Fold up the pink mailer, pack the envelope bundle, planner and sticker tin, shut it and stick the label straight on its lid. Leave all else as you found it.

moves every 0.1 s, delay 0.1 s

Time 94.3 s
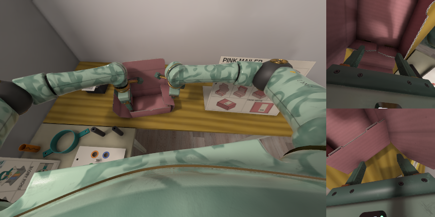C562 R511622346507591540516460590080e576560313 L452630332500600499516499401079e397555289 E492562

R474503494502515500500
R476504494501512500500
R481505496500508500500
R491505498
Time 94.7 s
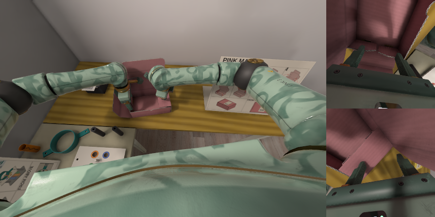C562 R501623343515590540531457585079e563561314 L452630332500600499516499401079e397555289 E492562

R500506500
R503511501
R504516501
R503520501
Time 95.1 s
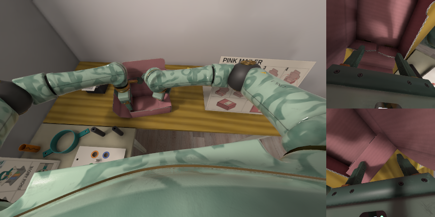C562 R501626343515591539533458584080e563564313 L452630332500600499516499401079e397555289 E492562

R502522501
R499520501500497500500
R497516501500494500500
R495515501499489500500
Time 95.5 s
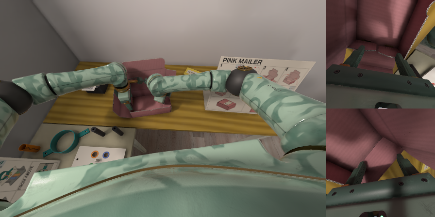C562 R501632344515590541531456584080e563567312 L452630332500600499516499401079e397555290 E492562

R491516501497484500500
R490516501496483501500
R491515499495485501500
R494512499494490501500
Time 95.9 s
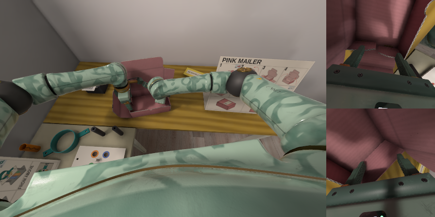C562 R499634345509588546516453587081e564567312 L451630332500600499516499401079e397555290 E492562

R495510497
hold
hold
R496509497496498501500
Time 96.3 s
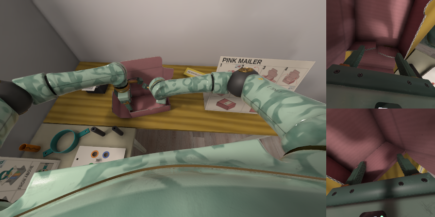C562 R499634345507588546512453588081e564567312 L451630332500600499516499401079e397555290 E492562

R500505499502498501500
R504501501509497500500
R509500503511494499500
R512499504510491499500
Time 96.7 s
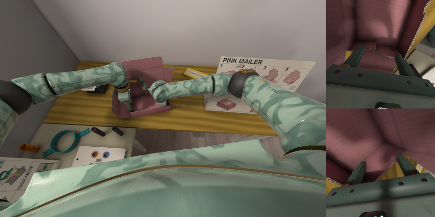C562 R500634345506583555509444583080e567569310 L452630331500600499516499401079e397555289 E492562

R512499505506491500500
R511500504502492500500
R508500503
hold
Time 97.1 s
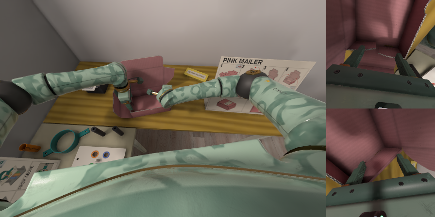C562 R503634346498579561501439579080e573568310 L452630332501600499516499401079e397555290 E492562

L497509500
hold
hold
R507501503e501495502
R509501504
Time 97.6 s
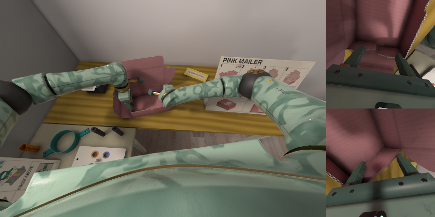C562 R504634346498579561501439579080e574567310 L452630332501600499516499401079e397555290 E492562

R509501504501500497500
R508502504
R505507503
R504514503
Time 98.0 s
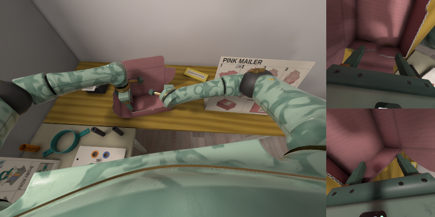C562 R504634346497579561501439579080e574567310 L452630332501600499516499401079e397555290 E492562

R503516503
R503517503
R502518502
R501520502
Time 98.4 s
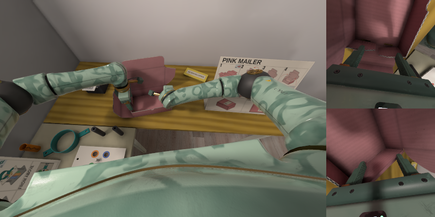C562 R504636347498578562501438578079e572568311 L452630332501600499517499401079e397555290 E492562

R501520502
hold
hold
R499513501
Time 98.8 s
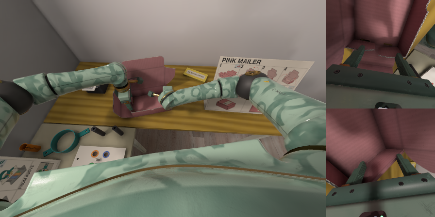C562 R503636347499577564500436577079e572569311 L452630332501600498517498401079e397555291 E492562

R496506500
R493500500
R490495499
R492495499
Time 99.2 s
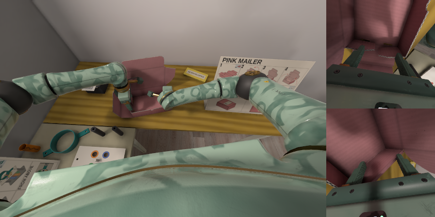C562 R502635346499578562500438578079e570568310 L452630331501600498516498401078e397555290 E492562

hold
hold
hold
hold
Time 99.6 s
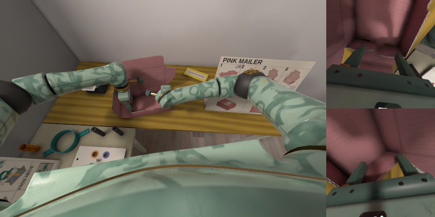C562 R501634346500579562500438579080e570568310 L452630332500600499516499401078e397555290 E492562

hold
R499500501
hold
hold
hold
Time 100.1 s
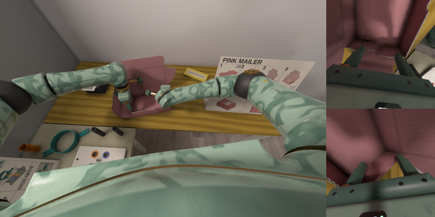C562 R501634346500579562500438579080e570568310 L452630332501600499516499401078e397555290 E492562

R493502493496499500500
R487503487492498499500
R487505487488496498500
R492507491485495498500 L498505501
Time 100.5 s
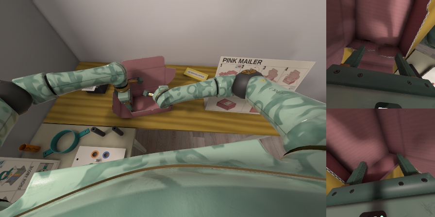C562 R497635342499584554496446584079e567568311 L452630332501600499516499401079e397555290 E492562

R495509494483496498500 L497487501502499501500
R497510497482496498500e494492505 L496467501504499501500
R498509498483495498500 L492460501506499501500
R499509498483495499500 L486468500507498502500
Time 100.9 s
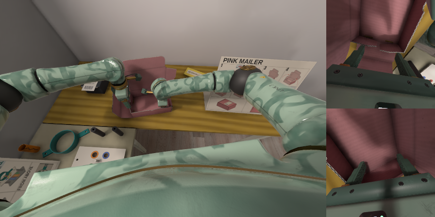C562 R496639340499595532489468594080e565565312 L450620331499600504517504402079e393549288 E492562

R499510498483496499500 L474478501509497502500
R500511500483496498500 L463485502511496502500
R500512499484495498500 L451489501512496503500
R499512499486496499500 L447492501513496503500
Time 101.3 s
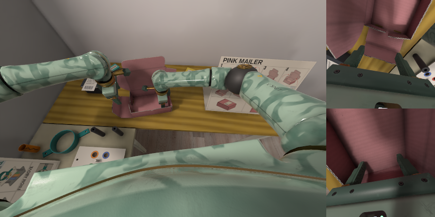C562 R496643340499600508482492598080e561565312 L436612332496598519522519404079e381544279 E492562

R500514498491498499500 L455497501512496503500
R500514499 L468504501509497502500
R500510499 L484517500506498502500
L494527501
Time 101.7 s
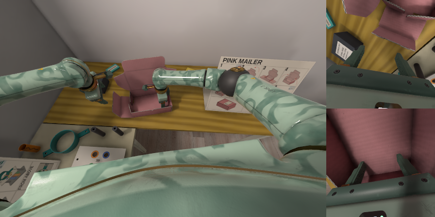C562 R495646340500600499480500598079e557567312 L421614333492594532525533409079e373546270 E492562

R501510499 L498522502501500501500
L499508501501500500500
hold
hold
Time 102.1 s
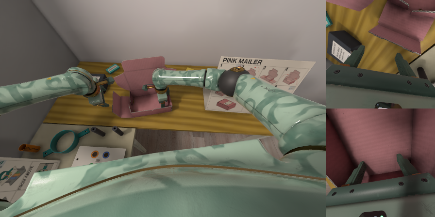C562 R495646340500600500480500598079e557567312 L421619333491594533525535410079e374549269 E492562

hold
hold
L500501502
L500501503
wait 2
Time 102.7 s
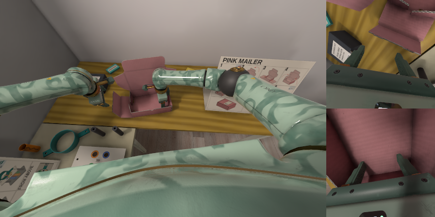C562 R495646340500600500480500598079e557567312 L421619334491594533525534410079e374549269 E492562

hold
L501512502500501500500
L502524504499502500500
L505528504499502500500
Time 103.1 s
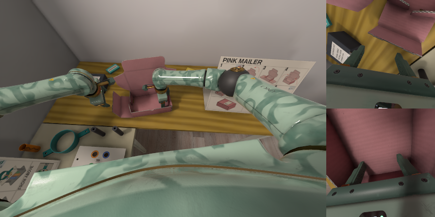C562 R495646340500600500480500598079e557567312 L421624334491594533524534409079e375551270 E492562

L508524504
L513515504
L518507504501498500500
L519497504501496500500
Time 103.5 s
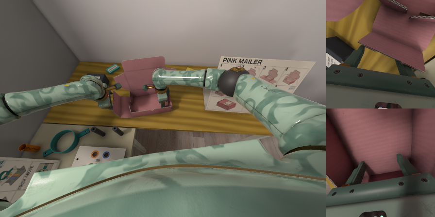C562 R495646340500600500480500598079e557567312 L426631336491594533524534409079e379555273 E492562

L519489504501495500500
L518483504502493501500
L519481504502492501500e512492516
L523484504502490501500
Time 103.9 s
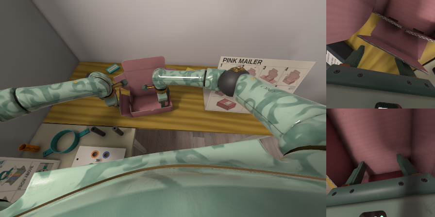C562 R495646340500600500480500598079e557567312 L434625337487593534532537413079e384554279 E492562

L525488505503489501500
L527494505503488501500
L528498505503487502500
L528501505502486502500
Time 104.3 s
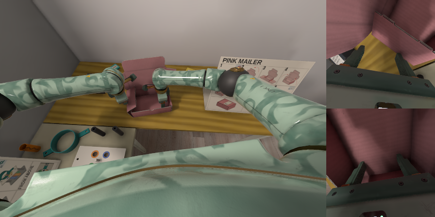C562 R495646340500600500480500598079e557567312 L445621338480591535545541420079e393554288 E492562

L527503504502485501500
L525505503501488500500
L520506503500492500500
L509506502500496500500
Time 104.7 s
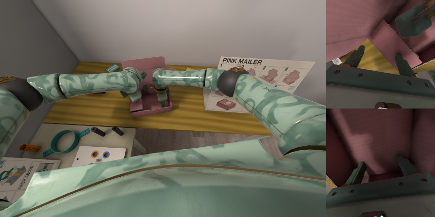C562 R495646340500600500480500598079e557567312 L455623339473591532557542430079e405556294 E492562

L500506501
L496511500
L495516500
L496520500
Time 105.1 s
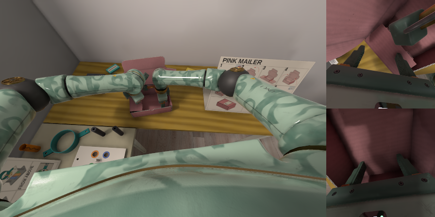C562 R495646340500600500480500598079e557567312 L455627339473591532558542431079e406558293 E492562

L497522500
L500521501500503500500
L502518502500506500500
L504515504499511499500
